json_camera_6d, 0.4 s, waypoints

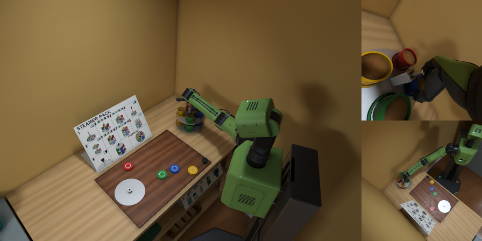R 121 -69 1720, 26 78 57, 35 -63 69, 51, tips 15 12 124, 24 77 125, 6 78 126, -11 43 56. Base. Camera 1259, 4 -73 -69
{"arm": {"position": [0.121, -0.069, 1.720], "rotation": [-0.898, -0.020, 0.440, 0.353, -0.631, 0.691], "gripper": 0.051, "thumb": [0.015, 0.012, 0.124], "index": [0.024, 0.077, 0.125], "middle": [0.006, 0.078, 0.126], "ring": [-0.011, 0.043, 0.056]}, "base": [0.000, 0.000, 0.000]}

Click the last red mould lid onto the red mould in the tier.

{"arm": {"position": [0.121, -0.068, 1.720], "rotation": [-0.897, -0.019, 0.441, 0.353, -0.632, 0.690], "gripper": 0.062, "thumb": [0.015, 0.008, 0.124], "index": [0.024, 0.085, 0.125], "middle": [0.006, 0.085, 0.125], "ring": [-0.010, 0.040, 0.065]}, "base": [0.000, 0.000, 0.000]}
